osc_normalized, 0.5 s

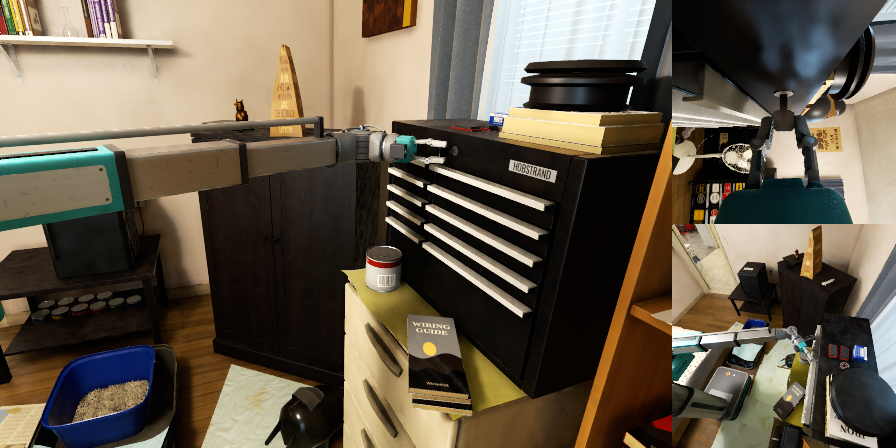R 192 -956 435, -74 -67 0, 0 0 100, 22. Camera -549 -442 583, 88 -32 -35, -34 -94 0

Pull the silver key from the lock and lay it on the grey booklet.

[-0.011, 0.184, -0.147, 0.023, -0.242, -0.017, 0.65]
